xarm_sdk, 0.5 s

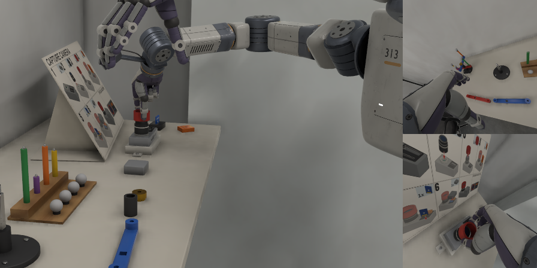R 408 -649 108, 0 0 -100, -11 -99 0, 23, tips 14 21 124, 16 72 125, 6 45 63, -10 42 56, -22 42 51. L 624 -38 346, 0 0 -100, -100 0 0, 96, tips 15 12 123, 21 -106 124, 4 -106 125, -13 -107 122, -28 -104 102. Camera 889 675 447, -43 -86 -27, -90 44 4
right.set_servo_cartesian([407.8, -649.3, 107.5, 180.0, 0.3, -6.3])
right.set_gripper_position(202)
right.move_thumb(14.4, 20.7, 124.2)
right.move_index(15.5, 72.5, 125.4)
right.move_middle(6.2, 44.7, 63.1)
right.move_ring(-9.8, 42.2, 56.1)
right.move_little(-22.0, 41.9, 51.1)
left.set_servo_cartesian([623.9, -37.5, 346.0, 180.0, 0.0, -90.0])
left.set_gripper_position(850)
left.move_thumb(15.0, 12.0, 123.1)
left.move_index(21.1, -105.6, 124.2)
left.move_middle(4.0, -106.2, 125.3)
left.move_ring(-12.6, -106.9, 121.5)
left.move_little(-28.2, -104.4, 102.2)

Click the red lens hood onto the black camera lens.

right.set_servo_cartesian([407.6, -648.9, 94.6, 180.0, 0.3, -6.5])
right.set_gripper_position(66)
right.move_thumb(18.2, 59.7, 109.3)
right.move_index(21.1, 33.7, 109.2)
right.move_middle(6.2, 44.7, 63.0)
right.move_ring(-9.9, 42.0, 56.1)
right.move_little(-21.7, 41.9, 51.0)
